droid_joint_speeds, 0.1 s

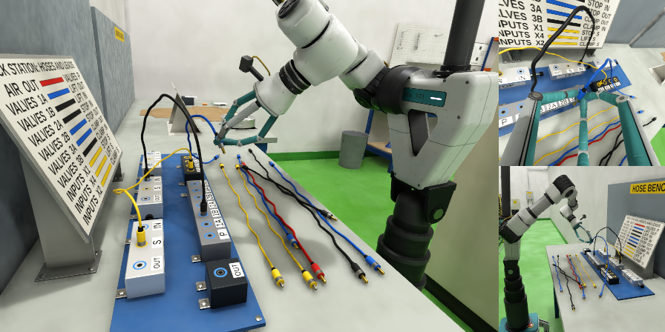R joints 136 9 -118 103 -91 94 38, 560 -74 189, 52 -52 -68, -71 -70 0, 7, tips 0 -14 198, 4 7 196, -4 7 196. Torso joints 275. Base. Camera 682 523 354, -29 -89 -35, -96 29 6

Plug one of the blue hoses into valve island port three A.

[-0.28, -0.07, -0.36, 0.09, -0.57, -0.20, 0.25, 0.85, 0.000, 0.000, 0.000, 0.000, 0.000, 0.000, 0.000, 0.000, 0.000, -0.001, 0.000, 0.000, 0.00]
